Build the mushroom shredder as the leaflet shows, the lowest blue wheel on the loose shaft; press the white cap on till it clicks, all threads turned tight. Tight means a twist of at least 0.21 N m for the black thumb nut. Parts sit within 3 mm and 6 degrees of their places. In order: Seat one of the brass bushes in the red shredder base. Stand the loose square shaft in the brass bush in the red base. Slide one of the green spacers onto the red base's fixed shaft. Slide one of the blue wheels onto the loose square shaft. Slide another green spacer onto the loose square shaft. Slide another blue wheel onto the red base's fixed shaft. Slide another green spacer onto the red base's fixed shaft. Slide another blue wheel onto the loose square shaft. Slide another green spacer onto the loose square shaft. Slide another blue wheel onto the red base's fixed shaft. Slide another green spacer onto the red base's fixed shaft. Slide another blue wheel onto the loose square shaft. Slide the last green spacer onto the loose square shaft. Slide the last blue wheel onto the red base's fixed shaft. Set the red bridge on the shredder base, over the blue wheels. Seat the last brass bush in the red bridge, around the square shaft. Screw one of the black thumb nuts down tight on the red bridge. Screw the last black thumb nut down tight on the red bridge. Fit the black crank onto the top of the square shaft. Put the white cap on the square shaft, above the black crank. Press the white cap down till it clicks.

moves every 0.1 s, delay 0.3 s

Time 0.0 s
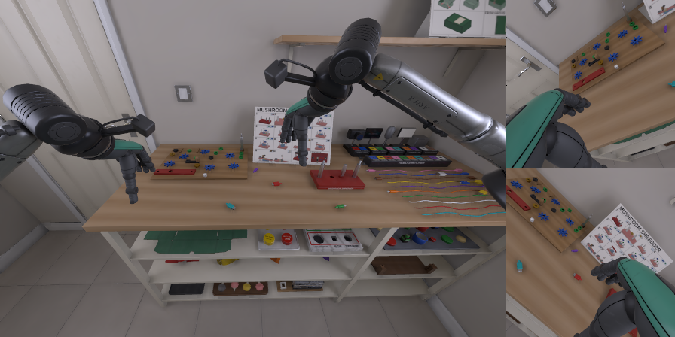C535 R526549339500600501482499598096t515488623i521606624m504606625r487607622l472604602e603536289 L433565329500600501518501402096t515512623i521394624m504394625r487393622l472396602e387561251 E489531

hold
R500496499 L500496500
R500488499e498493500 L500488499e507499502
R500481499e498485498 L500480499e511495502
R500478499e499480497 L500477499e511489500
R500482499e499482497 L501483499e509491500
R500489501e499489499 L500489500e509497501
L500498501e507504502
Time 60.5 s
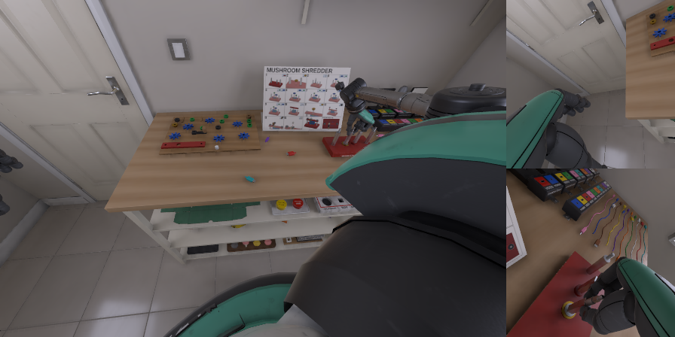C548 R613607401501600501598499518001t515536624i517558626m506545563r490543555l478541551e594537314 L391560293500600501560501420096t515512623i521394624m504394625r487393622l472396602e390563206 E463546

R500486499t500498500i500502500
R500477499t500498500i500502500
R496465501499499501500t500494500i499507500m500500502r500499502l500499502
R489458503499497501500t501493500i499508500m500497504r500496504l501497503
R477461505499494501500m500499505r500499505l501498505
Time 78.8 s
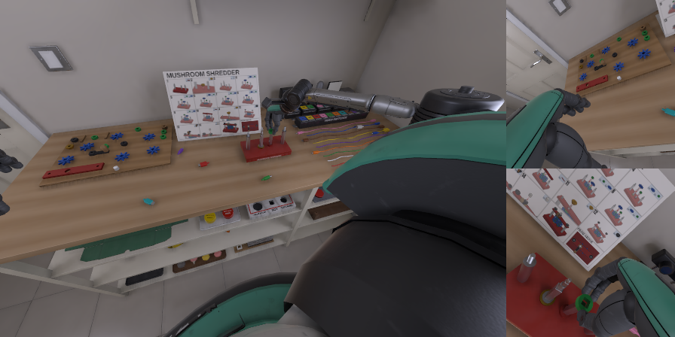C548 R524604398500600499461501592019t516529625i524564625m507562624r490543556l478542551e591539316 L391560293500600501560501420096t515512623i521394624m504394625r487393622l472396602e389563206 E463546

hold
R500497500
R500494500
hold
hold
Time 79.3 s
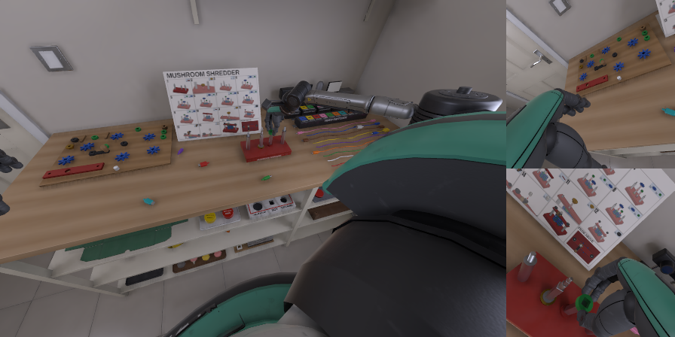C548 R524605398500600500461500592019t516529625i524564625m507562624r490543556l478542551e591540316 L391560293500600501560501420096t515512623i521394624m504394625r487393622l472396602e390563206 E463546

Rt500508497i499495499
hold
hold
R501502499
R501505499
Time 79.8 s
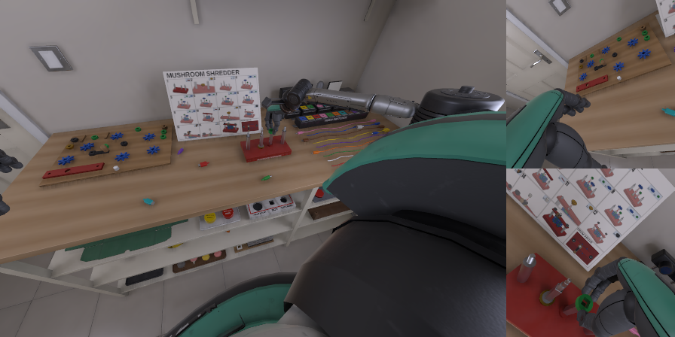C548 R524603398500600499461500592019t516529624i524564625m507562624r490543556l478542551e591539316 L391560293500600501560501420096t515512623i521394624m504394625r487393622l472396602e390563206 E463546

R501504499501500500500
hold
hold
hold
R499505500499501500500
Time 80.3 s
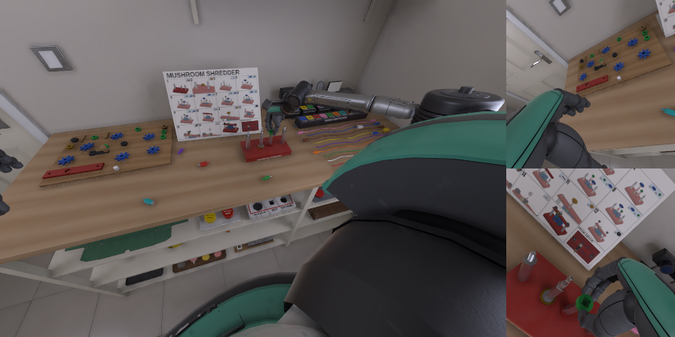C548 R524605398500600500461500592019t515529624i524564626m507563624r490543556l478542551e592539316 L391560293500600501560501420096t515512623i521394624m504394625r487393622l472396602e390563206 E463546

R499510500
R499515500
R499517500
R500519500
R500520500
